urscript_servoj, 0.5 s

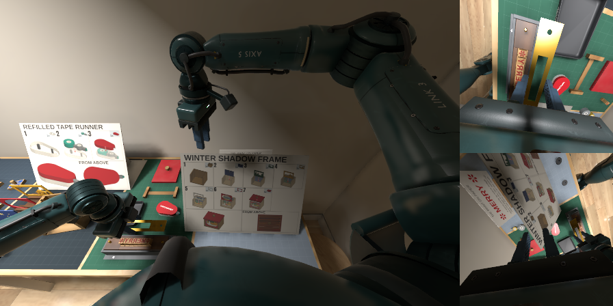R joints 111 22 -100 93 -70 87 13, 452 -51 342, 0 0 -100, -83 56 0, 26. L joints 56 55 -77 118 61 -81 135, 392 212 104, 11 -3 -99, 95 -30 11, 33. Torso joints 495. Base. Head -17 43. Camera 109 -24 609, 70 -21 -68, -29 -96 0
servoj([1.9446, 0.3780, -1.7417, 1.6171, -1.2245, 1.5247, 0.2269]) # right
rq_move(195) # right
servoj([0.9692, 0.9615, -1.3462, 2.0560, 1.0628, -1.4060, 2.3521]) # left
rq_move(178) # left
set_torso([0.495])
set_base([0.000, 0.000, 0.0000])
set_head([-0.2951, 0.7509])

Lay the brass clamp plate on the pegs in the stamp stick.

servoj([0.8881, 1.0486, -1.3658, 2.1566, 0.9844, -1.3371, 2.3942]) # left
rq_move(198) # left
set_base([0.000, 0.000, -0.0001])
